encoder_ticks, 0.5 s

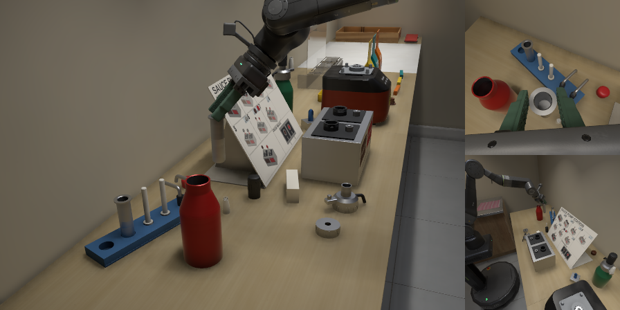R joints -7 39 66 26 38 141, 755 84 265, 58 34 -74, 51 -86 0, 36. Torso joints 454. Base. Camera 401 873 540, 35 -85 -40, -93 -36 -4
1972,2493,2798,2347,2478,3648,36,454,0,0,2048

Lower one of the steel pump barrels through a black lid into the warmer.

2102,2401,2914,2451,2518,3471,1,454,0,0,2048
